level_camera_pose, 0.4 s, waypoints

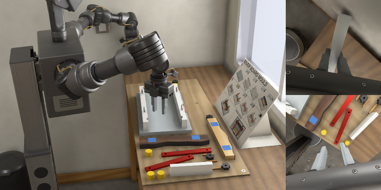R 38 768 1377, 0 100 0, 82 0 -57, 34. L -102 940 2301, -1 100 1, 84 0 55, 19. Base. Camera 1904, -2 45 89, 100 4 0
R510692594500600500582500443034 L474735825499600501584500555019 B500500500

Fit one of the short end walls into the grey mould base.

L484728791500600500559500580000
